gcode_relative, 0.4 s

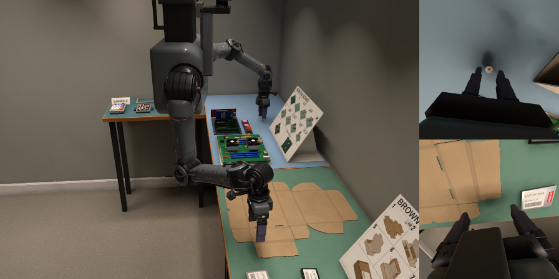R 313 -447 99, 0 0 -100, 24 -97 0, 94. L 367 701 37, 1 0 -100, 43 -90 0, 34. Base. Camera 265 -1388 897, -10 89 -45, 99 11 -1

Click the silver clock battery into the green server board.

T2 G91 G1 X1.0 Y0.3 Z-10.6 A-0.1 B0.0 C0.1 S34.3
